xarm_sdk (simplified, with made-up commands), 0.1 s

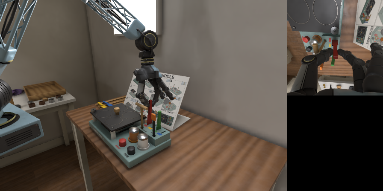R 541 -398 184, -8 -10 -99, 95 -29 -5, 10, tips 0 -17 176, 30 111 167, 0 16 178, -30 117 164. Base. Camera -57 -807 484, 75 56 -34, 59 -81 -3
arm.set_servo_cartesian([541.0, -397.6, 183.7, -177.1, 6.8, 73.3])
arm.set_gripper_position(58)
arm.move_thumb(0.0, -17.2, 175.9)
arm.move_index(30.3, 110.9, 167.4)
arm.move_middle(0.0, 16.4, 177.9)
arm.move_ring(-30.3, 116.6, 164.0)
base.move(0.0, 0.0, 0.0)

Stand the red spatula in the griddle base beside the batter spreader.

arm.set_servo_cartesian([539.5, -396.7, 177.7, -171.0, 7.4, 73.0])
arm.set_gripper_position(0)
arm.move_thumb(0.0, -13.9, 174.9)
arm.move_index(30.3, 110.6, 167.6)
arm.move_middle(0.0, 11.7, 176.4)
arm.move_ring(-30.3, 116.8, 164.1)
